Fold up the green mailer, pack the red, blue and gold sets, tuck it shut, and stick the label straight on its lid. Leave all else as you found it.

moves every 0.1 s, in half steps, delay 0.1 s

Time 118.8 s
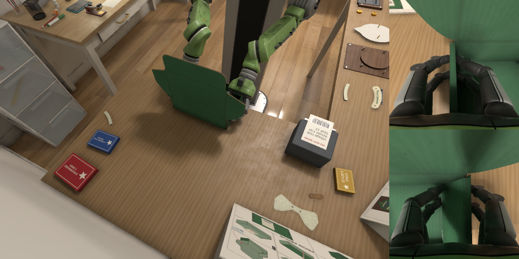C558 R477657383469587462413490548037t519475647i518527647m482525647r482465647e501604484 L524656358458559431414500552003t518506645i518487644m482488645r482508643e600610459

Ri500495499r500505500
Ri500495499
Ri500495499r500505499
hold
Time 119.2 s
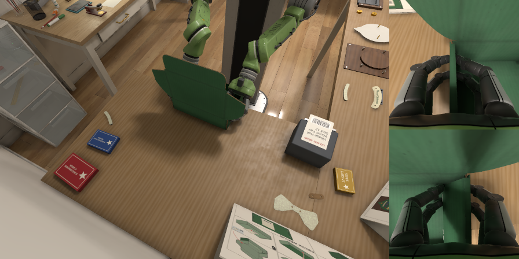C558 R477657383469587462413490548036t519475647i518526647m482525647r482467647e501604484 L524656358459559431414500552003t518506645i518487644m482488645r482507643e600610459

R500498500t500506500i500498499m500499500r500502499
R499498502m500499500r500501500
R499496502t500506500i500499500m500500501
R497498501501500503500t500506500i500499500m500500499r500501500
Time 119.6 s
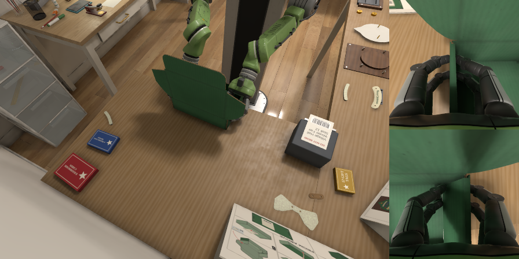C558 R477657383469587462413490548031t519480647i518526647m482525647r482468647e501604484 L524656358458559431414500552003t518506645i518487644m482488645r482508643e600610459

R495500502t500502500m500498500
Rt500510496i500485495m500485495r500516496
R497500503t500515493i500478492m500478492r500523493
R497500503499500497500t500511495i500484495m500485495r500516496
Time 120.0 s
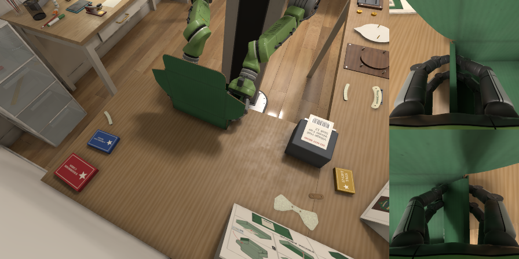C558 R476657384468587462413489548022t519484646i518523646m482520646r482474646e501604484 L524656358458559431414500552003t518506645i518487644m482488645r482508643e600610459

R499500502498500495500t500509497i500483495m500484495r500509498
R500500500498500495500t500509497i500483495m500484495r500509498
R500500500496500494500t500511496i500483494m500483494r500511497
R499500502496500494500t500512495i500482493m500483493r500513496
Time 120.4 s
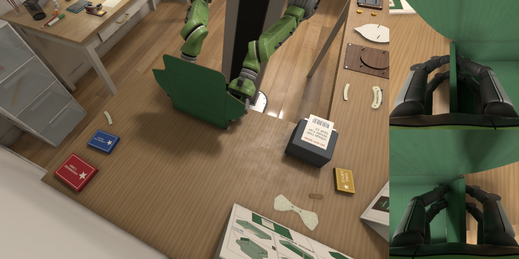C558 R476657384470587461413492548017t519486645i518519645m482517645r482479645e501604485 L524656358458559431414500552003t518506645i518487644m482488645r482507643e600610459

R499500502496500494500t500513494i500481492m500481492
R499500502496500494500t500514494i500481492m500481492r500514495
R499500502496500494500t500515493i500480492m500480491r500515495
R499500502498500495500t500516493i500480492m500479491r500516495
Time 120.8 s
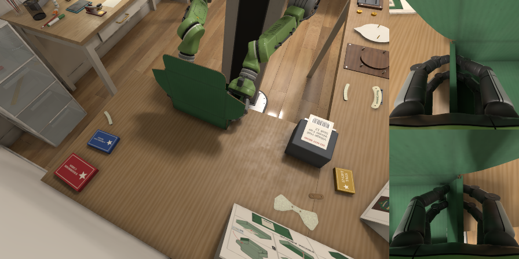C558 R475657384475587458412498548015t518487645i518517645m482516645r482481644e501604486 L524656358458559431414500552003t518506645i518487644m482488645r482507643e600610459

R500500500499500493500t500516492i500480491m500478490r500515494
R502498501497500492500t500516492i500479490
R502498501496502494500t500515492i500479490m500478489r500511495
R504498500496502494500t500512494m500479490r500511495
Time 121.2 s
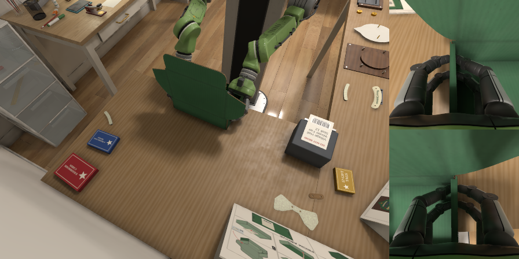C558 R474657385479588457412502548004t518492643i518512643m482512643r482491641e501604487 L524656358458559431414501552003t518506645i518487644m482488645r482507643e600610459

R503498499495500491500t500513493m500478489r500511494
R502498501495500491500t500514493i500480491r500512494
R502500501496500494500t500515492i500480490m500476487r500513493
R502500501496502494500
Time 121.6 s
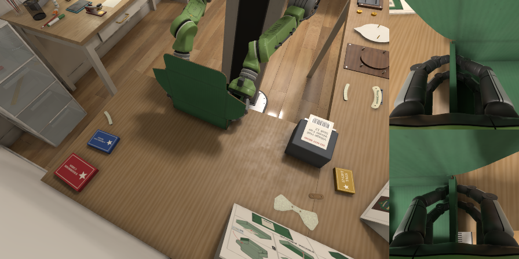C558 R474657385483587454412508547004t518491644i518511643m482512643r482492641e501604489 L524656358458559431415500552003t518506645i518487644m482488645r482507643e600610459

R502500501496502494500
R503498499
hold
Ri500482491m500477488r500514492
hold
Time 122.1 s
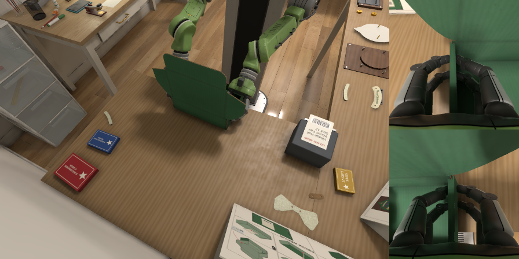C558 R474657385485587453413511547004t518491644i518511643m482512643r482492641e501605489 L524656358458559431415500552003t518506645i518487644m482488645r482507643e600610459

hold
R504498500492502508500t501511495i500488495m500482492r500509495
R504498502484504517500t501508496i500492497m500486494r500505497
R504498502479504519500t500506497i500495498m500490496r500502498
R504498502476502520500t500505498i500497499m500493498r500501500
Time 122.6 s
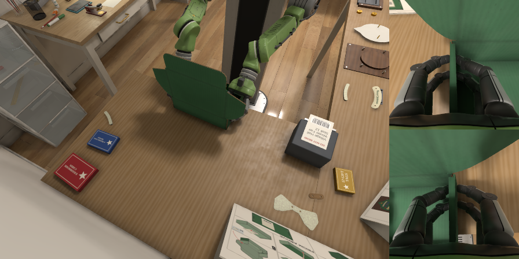C558 R474657385477582447413506548005t519490644i518511643m482511643r482491641e502605493 L524656358458559431415500552003t518506645i518487644m482488645r482507643e601610459

R504498500476502522500t500505498i500499499m500495499r499500500
R504500500476502522500t500504498i500499499m500496499r500499500
R503502499477500519500t500503498i500499500m500496499
R502504501481500514500t500502499i500499500m500497499r500499500
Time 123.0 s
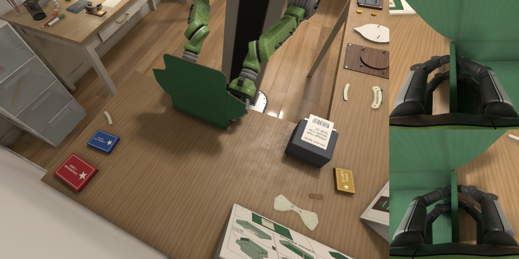C558 R475656385465568435412501548007t518490644i518513644m482512643r482489641e503607501 L524656358458559430414500552003t518506645i518487644m482488645r482507643e600610459

R502506501485500509500t500506499i500495500m500493499r500503500
R502510501489500506500i500493498m500491498r500500502
R499516502491500505500
R499522502492500503500
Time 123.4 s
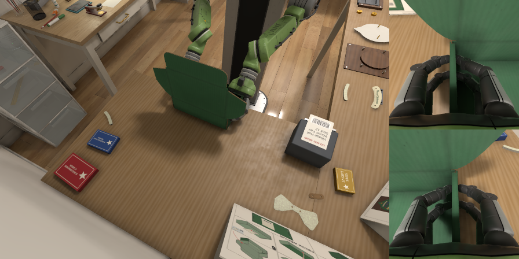C558 R475656385462560430412500548006t518492645i518513645m482513644r482490642e502608504 L524655358458558430414501552003t518506645i518487644m482488645r482507643e601610459

R499524502t500506497i500492496
R497526501m500491497
Ri500491497
Rt500505498
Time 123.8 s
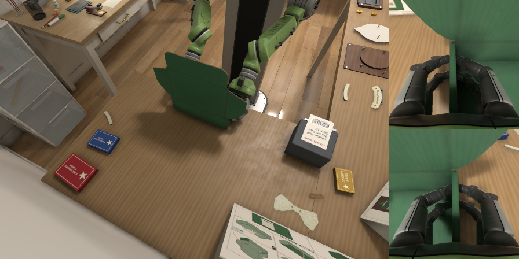C558 R475656384462561430412500547006t518493645i518514645m482514645r482489643e502608504 L524655358458558430414501552003t518506645i518487644m482488645r482507643e600610459

Ri500491497
hold
Rt500507497i500488495m500487495r500503499
Rt500514492i500477489m500476489r500514493
Rt500519489i500471484m500470484r500520489
Rr500517491
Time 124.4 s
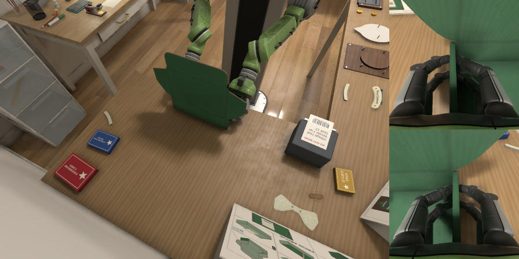C558 R475656384463561430412500547005t518493645i518514645m482514644r482490642e502608504 L524656358459559430414501551003t518506645i518487644m482488645r482507643e600610459

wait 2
Rt500509495i500485493m500484493r500508496
Rt500499500i500499500m500499500r500501500
Ri500501500m500501500r500499500
Rt500498500i500501500m500501500r500498500
Rt500498500i500501500m500501500r500498500
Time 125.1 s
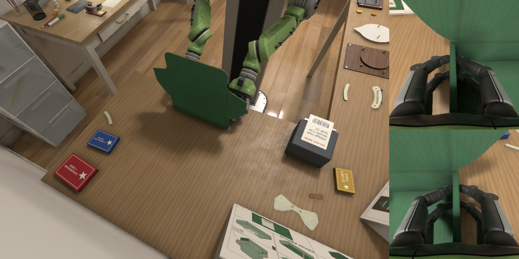C558 R475656384463561430412500547006t518493645i518515645m482515645r482493641e502608504 L524656358459558430414501551003t518506645i518487644m482488645r482507643e600610459

Rr500498500
Rr500499500
Ri500499499r500502500
Rm500498499
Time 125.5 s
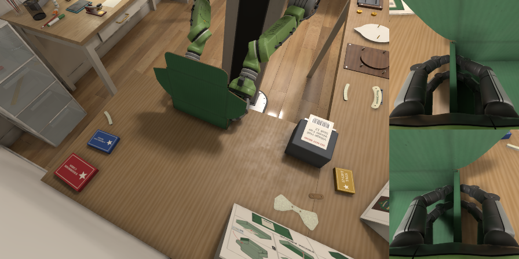C558 R476657384464561429411501546011t518490645i518517645m482517645r482491641e503608504 L524655358458558430414501551003t518506645i518487644m482488645r482507643e600610459

Ri500498499
hold
Rm500497499
R493518506i500497499 Li500525487r500479488
R493510506
R494506504
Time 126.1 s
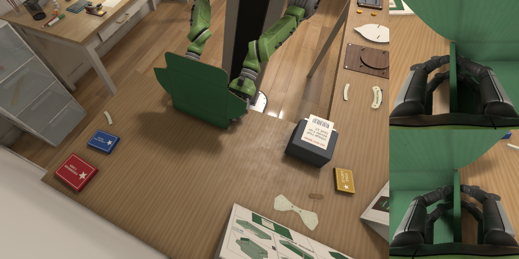C558 R476656384464561429411501546011t518490645i518517645m482517645r482493641e503608504 L524655358458558430414501551003t518506645i518487644m482488645r482507643e601610459

Ri500497499m500497499
hold
Rr500501499
R497508503
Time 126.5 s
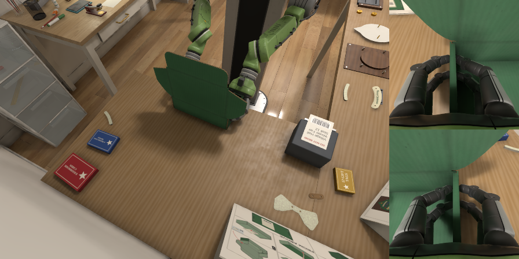C558 R475656384462560429412501547010t518490645i518516644m482516644r482492642e502608505 L524655358458558430414500551003t518506645i518487644m482488645r482507643e601610459

B504500501
B514499504
Ri500499500 B527499509
Rr500502499 B539499513
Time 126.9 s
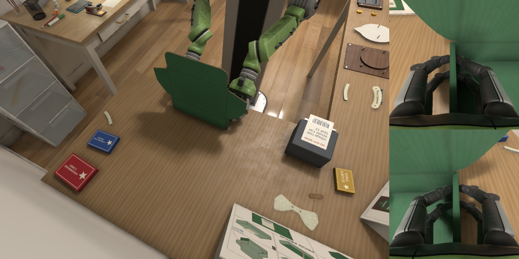C558 R475656383462559429412501547009t518490645i518516644m482516644r482492641e501608503 L524655357459558430414500551003t518506645i518487644m482488645r482508643e600610457

B546499514
B548499515
B545500514
B536500511
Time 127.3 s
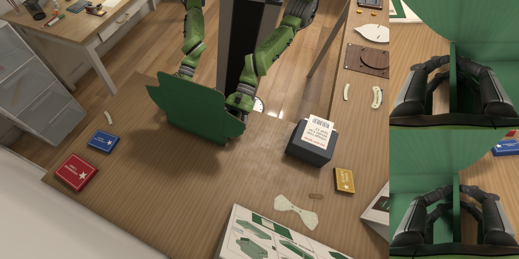C558 R470656362465559427410501544010t518490645i518516645m482516644r482493641e492608483 L520656337461559429412500548003t518507645i518487644m482488645r482507643e592610442

B522499507
hold
hold
hold
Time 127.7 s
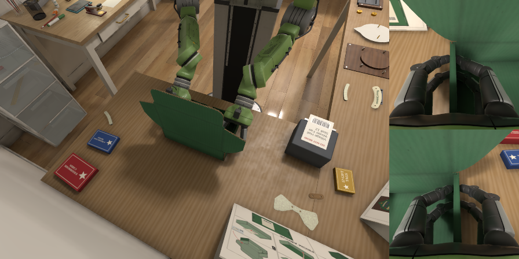C558 R468656350467560427409501541010t518490645i518516645m482516644r482493641e487608473 L519656327463560429411500546003t518507645i518487644m482488645r482507643e589609433

hold
hold
hold
hold
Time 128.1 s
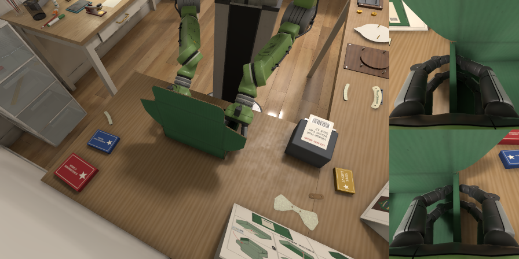C558 R469656351467559426409501541010t518490645i518516645m482516644r482493641e488608473 L519656328463559428411500546003t518507645i518487644m482488645r482508643e588610434

Rr500502500
hold
hold
R500490500500500500500t500497500i500501500m500500499r500499500 L500500500500500500500t500486492i500518492m500522489r500485492
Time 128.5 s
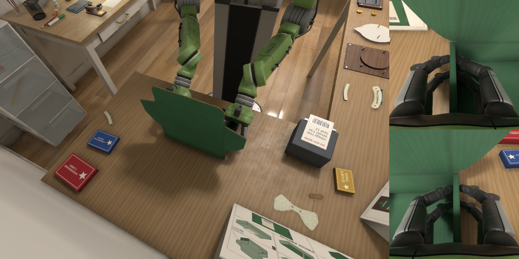C558 R469656351467559427409501541010t518490645i518516645m482516644r482493641e488608473 L519656328463559428411500546003t518506645i518487644m482488645r482507643e588610434

R500476500t500487501i500509501m500509501r500487503 L500498500t500496498i500506498m500507498r500495498
R499454497t500480501i500518501m500518501r500476504 L501498498t500501500i500499500m500499500r500501500
R498436504501502498500t500477501i500523501m500525501r500472504 L500496500t500501500i500499500
R501428524520514484500t500479501i500522501m500523501r500474503 L501488503t500501500i500498500m500498500r500501500
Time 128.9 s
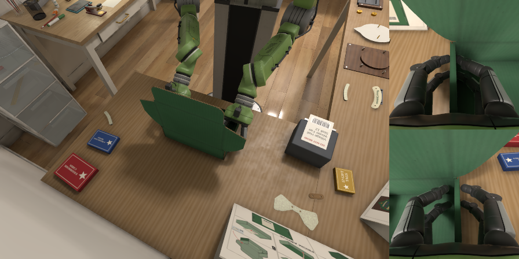C558 R468651351467560427409501541028t518479645i518523646m482523645r482483644e488607473 L519656328464560429411500546006t518508646i518486644m482487645r482509643e588609433

R501432544537530468500t500480501i500520501m500520501r500478502 L501478503t500502500i500498500m500498500r500502500
R500448541532546459500t500481501i500519501m500518501r500480501 L502458501t500509500i500493501m500494500r500507501
R494470530520560458500t500481500i500519500m500518500r500481500 L502438501504498500500t500518500i500486501m500486500r500515502
R488484523513566460500t500483500i500519500m500518500r500481500 L514434512526486496500t500521501i500481502m500482501r500520503
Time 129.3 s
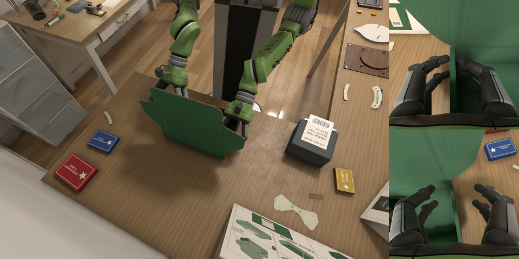C558 R468637358469578446420509560080t518453647i518549647m482550647r482454647e488602468 L519650328463559428411500546013t518512646i518483645m482484646r482512644e589609434

R487488521510568461500t500486499i500514499m500514499r500485499 L527436524547470491500r500517502
R485490520509570463500t500492500i500507500m500507500 L529450523552454500500i500492501m500493501
R484490522509572463500t500495500i500501500m500501500 L527468513547440511500t500503500i500498500
R484490522507572462500i500499500r500498500 L526482506541430517500i500502500
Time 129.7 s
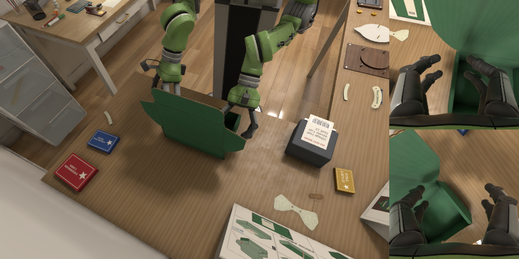C558 R466635363472590467464522591117t518435647i518568647m482568647r482435647e488600458 L524638332478578441404492526050t518532647i518466647m482467647r482531646e585605428

R483490519507572462500t501499500m500499500 L526486504538428518500i500502500
R483490521507572462500 L527488503536428517500
R480490522506570464500 L526488500534428518500
R448494532509558473500 L525490502534428518500
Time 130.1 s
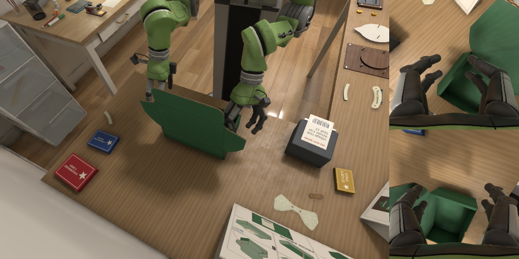C558 R462633368487598483522519595118t519432647i518567647m482567647r482433647e486597450 L531635333492590458407478470050t518533647i518467647m482467647r482532646e578602419

R409498542511546485500 L527490503535428519500
R387506542509534493500 L528490501535428519500
R381510530506522496500 L526490500534428518500
R380512523505514498500 L526494500523436512500
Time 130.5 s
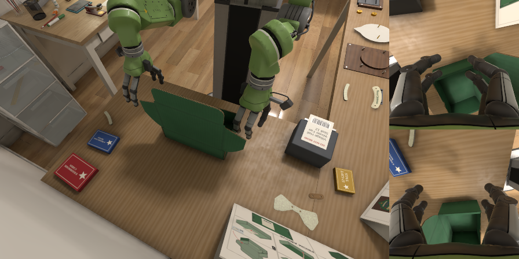C558 R445633376497600492558508581118t519432647i518567647m482567647r482433647e481595446 L536633334495598479440481422050t518533647i518467647m482467647r482532646e573598410

R379512521504512500500 L528500501511444505500
R377512520504510502500 L528502501506446502500
R379512521504510502500 L530502502506446500500
R379512521502510501500 L530502502504448500500
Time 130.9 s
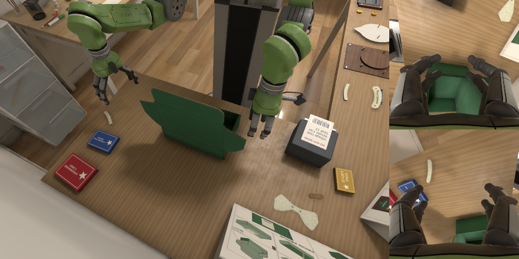C558 R422636380499600496566504575118t519432647i518567647m482567647r482433647e470593438 L541633333495599488477487403050t518533647i518467647m482467647r482532646e573598407

R378512518502510501500 L528502501504448500500
R378512518503510503500 L528504501506448502500
R378510518503510503500 L528504501506448502500
R379510519502510501500 L530502500504448500500
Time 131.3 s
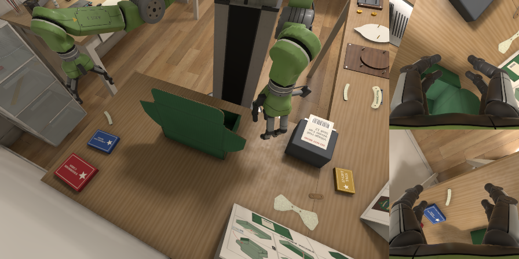C558 R392639385500600499573501569118t519432647i518567647m482567647r482433647e453588432 L548633334499600491523492403050t518533647i518467647m482467647r482532646e574599407

R385510517502510501500 L529500499504448500500e503490497
R426506510 L528502501506448502500e506488496
R474498504 L530502502506448502500e506490496
Re502504501 L532502500504446502500e505490498
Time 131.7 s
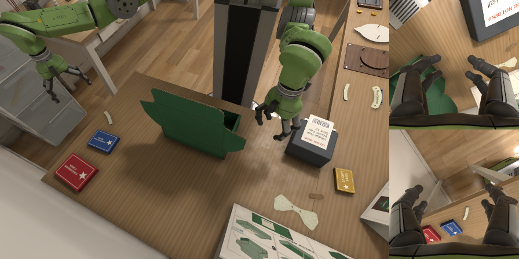C558 R369641388502600501577498563118t519432647i518567647m482567647r482433647e435580427 L554634333500600495559496419050t518533647i518467647m482467647r482532646e575597406

L532504500504448502500
L532504500506448502500
R501500498499500502500 L529500499504450502500
R500500500 L517502501502468501500
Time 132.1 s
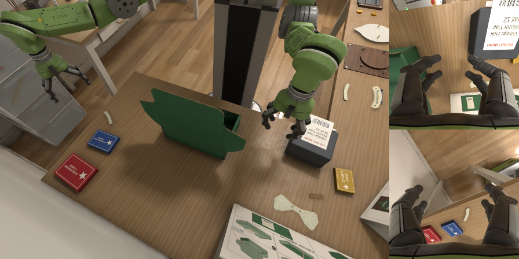C558 R369641388501600500577499564118t519432647i518567647m482567647r482433647e435580428 L561635333500600499586499449050t518533647i518467647m482467647r482532646e576596406

L506500500
hold
L502498501500500500500
hold
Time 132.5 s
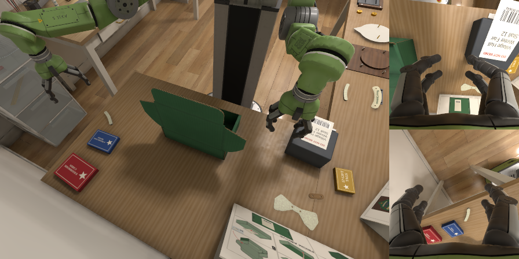C558 R369641388500600500577500564118t519432647i518567647m482567647r482433647e435581428 L562635333500600500593500462050t518533647i518467647m482467647r482532646e576597405

L502500501
hold
R504496500
hold
hold
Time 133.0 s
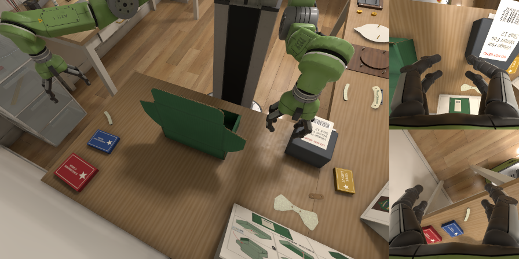C558 R369641388500600500577500564118t519432647i518567647m482567647r482433647e435581428 L562635333500600500593500462050t518533647i518467647m482467647r482532646e576597405

hold
hold
B501500501
hold
B500500501
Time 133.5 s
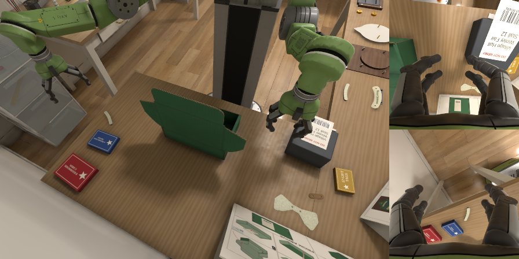C558 R369641388500600500577500564118t519432647i518567647m482567647r482433647e436581427 L563635333500600500593500462050t518533647i518467647m482467647r482532646e576597405

B501500502
B502499503
B503499504
B503499506
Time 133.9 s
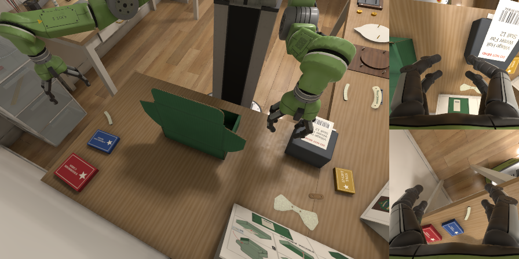C558 R369641386500600500577500564118t519432647i518567647m482567647r482433647e435581426 L563635333500600500593500463050t518533647i518467647m482467647r482532646e576597405

B504499508
B506499509
R504498502 B507498511
B507498512
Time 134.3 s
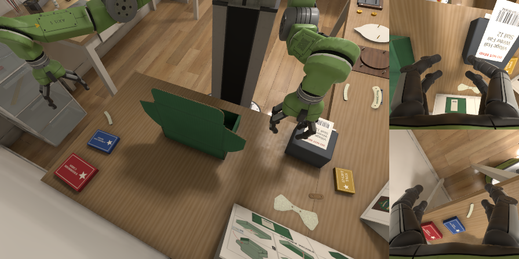C558 R370641380500600500575500566118t519432647i518567647m482567647r482433647e435581422 L565635331500600500594500465050t518533647i518467647m482467647r482532646e577597404

B508498513
B509498514
B509498515
B509498515
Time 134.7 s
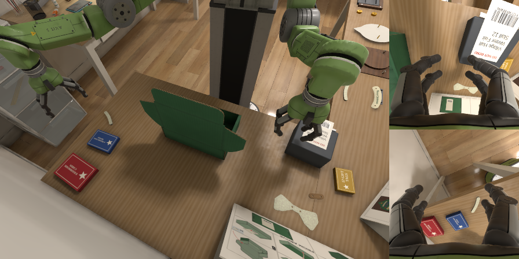C558 R371641370500600500572500569118t519432647i518567647m482567647r482433647e435581415 L568635330500600500595500469050t518533647i518467647m482467647r482532646e577597402

B510498516
B510498517
B510497517
B510497517
